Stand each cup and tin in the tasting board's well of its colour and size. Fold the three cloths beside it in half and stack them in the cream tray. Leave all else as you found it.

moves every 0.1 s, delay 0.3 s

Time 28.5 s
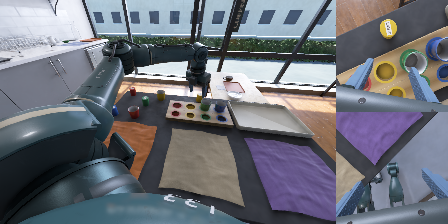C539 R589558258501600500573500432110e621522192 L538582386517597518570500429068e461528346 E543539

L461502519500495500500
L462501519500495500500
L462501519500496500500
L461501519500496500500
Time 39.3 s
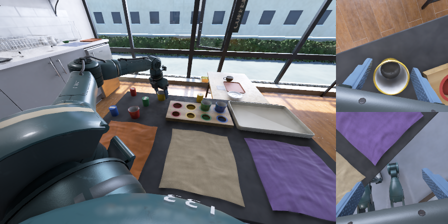C539 R589558258501600500573500432110e621522192 L490599409517597518575499434070e433539342 E543539

L500500500500500500495
hold
L500500500500500500495
hold
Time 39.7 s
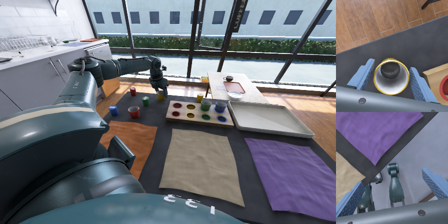C539 R589558258501600500573500432110e621522192 L490599409517597518575499434061e433539342 E543539

L500500499500500500495
hold
hold
hold
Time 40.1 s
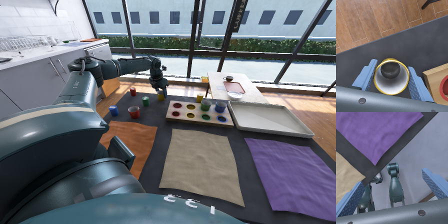C539 R589558258501600500573500432110e621522192 L490599409517597518575499434055e433539342 E543539

hold
L500499501
L500496501
L500491500e501493500
L500488500e499494499
L500487500e500496500
L499489500
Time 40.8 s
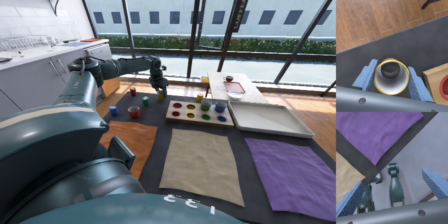C539 R589558258501600500573500432110e621522192 L490598409517597518575499434055e433539342 E543539

L500490500
L501493500
hold
L500499500
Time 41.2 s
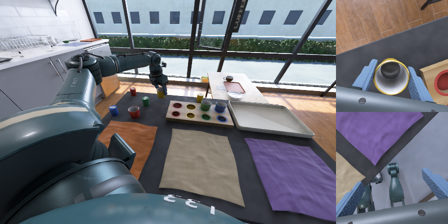C539 R589558258501600500573500432110e621522192 L490593409517597518575499434055e433536342 E543539

hold
hold
L502500499
L506499496
L512498493500501500500
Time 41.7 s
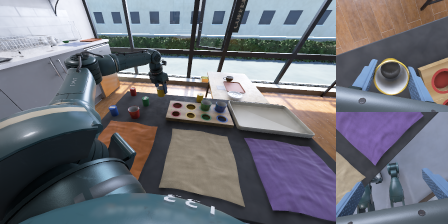C539 R589558258501600500573500432110e621522192 L490591409517597518575499434055e433536342 E543539

L516498490500502500500
L523498485500502500500
L528498482500502500500
L530498481500503500500
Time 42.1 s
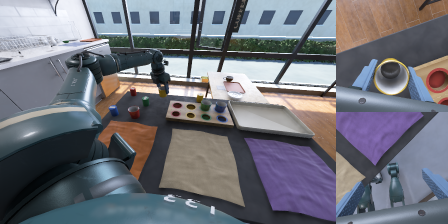C539 R589558258501600500573500432110e621522192 L494591407517597518574499433055e433536342 E543539

L530498481500503500500
L530499481500503500500e514495504
L529500481500503500500e515494504
L530500481500503500500e517495504
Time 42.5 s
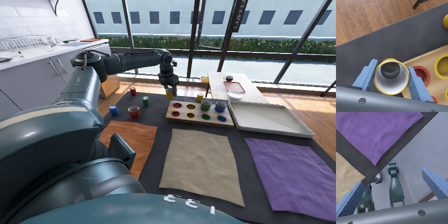C539 R589558258501600500573500432110e621522192 L506590399517597518572500430055e437535343 E543539

L530502481e518497504
L530503481500502500500e518496503
L528503481500503500500
L524502484500503500500
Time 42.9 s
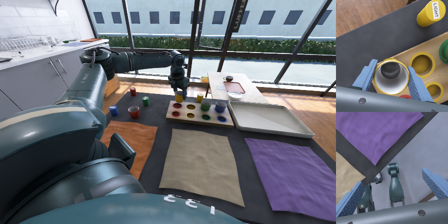C539 R589558258501600500573500432110e621522192 L519590391518597517569500428055e443533345 E543539

L519502488
L513502492499501499500
L507501495
L503500498
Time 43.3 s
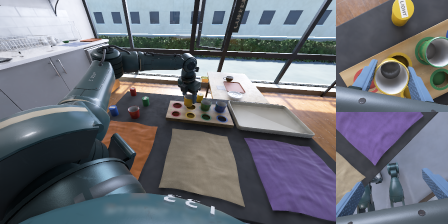C539 R589558258501600500573500432110e621522192 L531591383518597517566501425055e451532346 E543539

hold
hold
hold
L500501501
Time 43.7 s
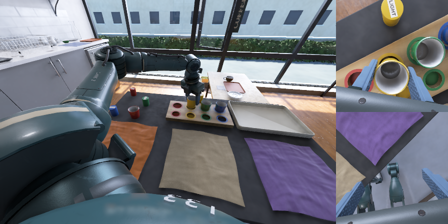C539 R589558258501600500573500432110e621522192 L534592381519597516566500425055e454532346 E543539

L500503502
L500505501
L500505500
L500505500
L500506500
L500505500
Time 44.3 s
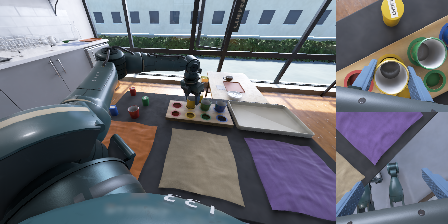C539 R589558258501600500573500432110e621522192 L534593382519597516566499425055e454533347 E543539

L500504500
L500503500
L500503500
hold
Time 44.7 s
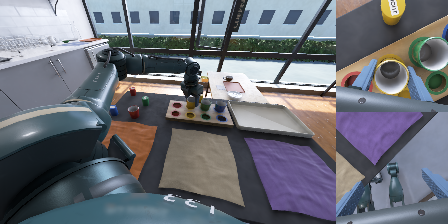C539 R589558258501600500573500432110e621522192 L534596382519597516566499425055e454534347 E543539

hold
L500500500500500501513
hold
hold
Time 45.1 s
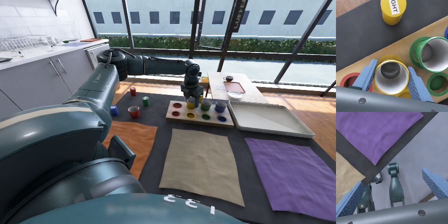C539 R589558258501600500573500432110e621522192 L534597382519597516566500425055e454534347 E543539

hold
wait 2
L500497500
L500492500
L500484500
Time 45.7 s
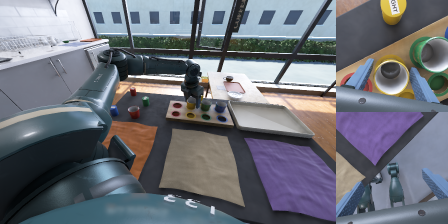C539 R589558258501600500573500432110e621522192 L534597382518597516566500425068e455534347 E543539

L498477500
L488474498e487490497
L476477495500499500500e476490495
L466485493500498500500
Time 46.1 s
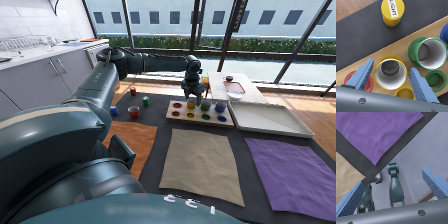C539 R589558258501600500573500432110e621522192 L534592382518597516566500425068e455533347 E543539

L461494492500498500500
L459499492500498500500
L459500492500497500503
L459500492
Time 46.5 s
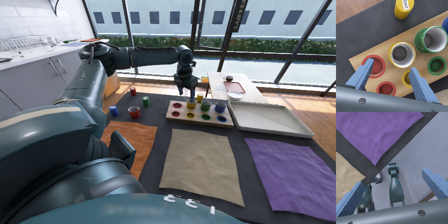C539 R589558258501600500573500432110e621522192 L522583379518597517567500426068e445530345 E543539

L459500492500498500500
L458500493500498500500
L458501492499498500503
L459501492499498500500
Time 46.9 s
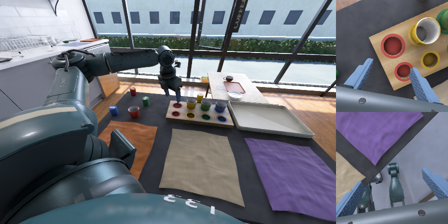C539 R589558258500600500573500432110e621522192 L504583376518597518570500428071e427534339 E543539

L459501492500498500500
L459501492500498500500
L459501492500498500500
L459502492500498501500e478521472
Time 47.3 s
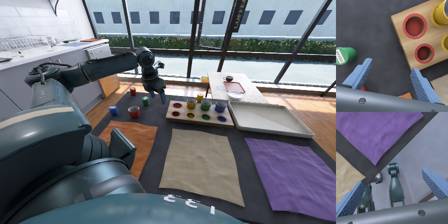C539 R589558258500600500573500432110e621522192 L485584372518597518572500431074e412541329 E543539

L461504493
L468507494500499500500
L475509495
L484507497
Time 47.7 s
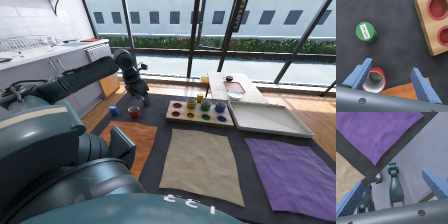C539 R589558258501600500573500432110e621522192 L467584368517597519574500433074e400550317 E543539

L490504499
L495502499
hold
hold
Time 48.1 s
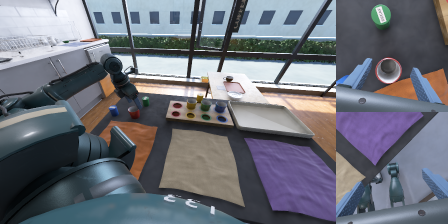C539 R589558258501600500573500432110e621522192 L457588366517597519575500433074e395555308 E543539

hold
L500503500
L500506500499499500500
L500512500
L500517500
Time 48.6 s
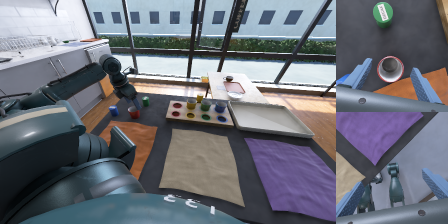C539 R589558258501600500573500432110e621522192 L456588366517597519575500433074e395556307 E543539

L500519500500500501500
L500518500e500502499
L500513500e500505498
L500508500
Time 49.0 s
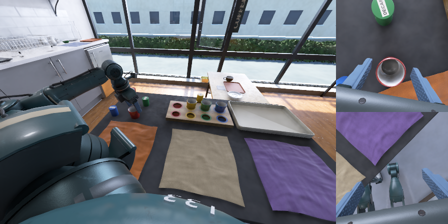C539 R589558258501600500573500432110e621522192 L456594366517597518575500434074e394556306 E543539

hold
L500501500
hold
hold
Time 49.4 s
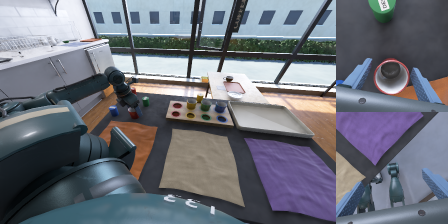C539 R589558258501600500573500432110e621522192 L457599366516597518575500434074e394557305 E543539

L500500500500499500495
hold
L500500500500500500495
L500500500500500500495
L500500500500500500495
L500500500500500500495
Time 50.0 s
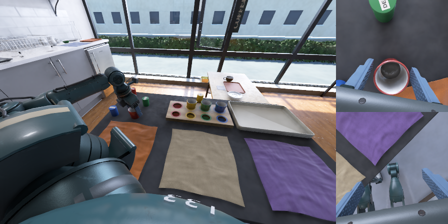C539 R589558258501600500573500432110e621522192 L456599366516597519576500435069e394557305 E543539

L500500500500500500495
L500500500500500500495
L500500500500500500495
hold
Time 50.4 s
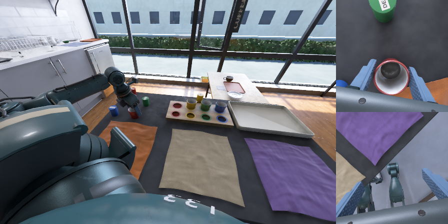C539 R589558258501600500573500432110e621522192 L456599366516597519576500435059e394557305 E543539

hold
L500500500500500500495
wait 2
L500497500
L500493500
L500486500
L502481501
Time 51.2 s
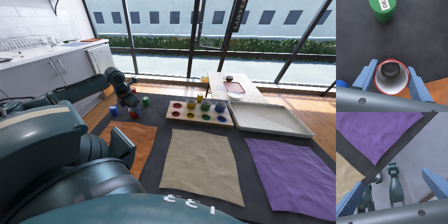C539 R589558258501600500573500432110e621522192 L456599366516597519576500435055e394557305 E543539

L513480504500501500500
L525483508500502500500
L532489510500502500500
L533496510500502500500
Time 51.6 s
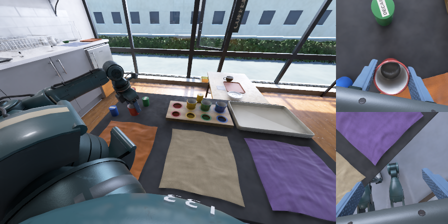C539 R589558258501600500573500432110e621522192 L457593367516597519576500435055e394556306 E543539

L534499511500502500500
L535500511500503500500
L535500511500503499500
L534500511500503499500
